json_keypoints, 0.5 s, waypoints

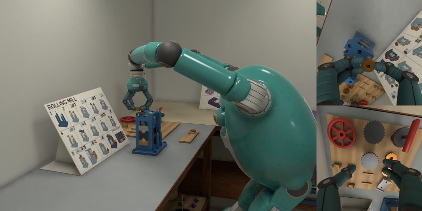R 555 -412 918, -1 0 -100, -100 8 1, 62, tips 0 -40 145, 12 39 146, -12 39 146. L 516 -3 991, 0 -1 -100, 96 28 0, 18, tips 0 18 129, 12 -18 130, -12 -18 130. Base. Camera 313 1592 1369, 7 -97 -22, -100 -7 -1
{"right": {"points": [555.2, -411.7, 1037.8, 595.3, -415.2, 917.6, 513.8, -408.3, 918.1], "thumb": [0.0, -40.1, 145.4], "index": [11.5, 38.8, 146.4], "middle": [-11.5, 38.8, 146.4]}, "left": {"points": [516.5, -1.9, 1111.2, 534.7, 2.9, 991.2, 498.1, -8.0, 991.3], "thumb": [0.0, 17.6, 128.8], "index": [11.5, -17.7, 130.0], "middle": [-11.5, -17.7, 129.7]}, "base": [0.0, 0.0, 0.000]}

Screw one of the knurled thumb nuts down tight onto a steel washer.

{"right": {"points": [555.2, -411.9, 1037.8, 595.5, -415.1, 917.5, 513.6, -408.3, 918.0], "thumb": [0.0, -39.5, 145.3], "index": [11.5, 38.7, 146.5], "middle": [-11.5, 39.1, 146.2]}, "left": {"points": [517.0, -0.6, 1099.4, 528.0, 2.1, 979.4, 505.7, -4.5, 979.4], "thumb": [0.0, 10.0, 124.9], "index": [11.5, -10.7, 126.8], "middle": [-11.5, -11.5, 127.3]}, "base": [-0.1, 0.1, 0.000]}
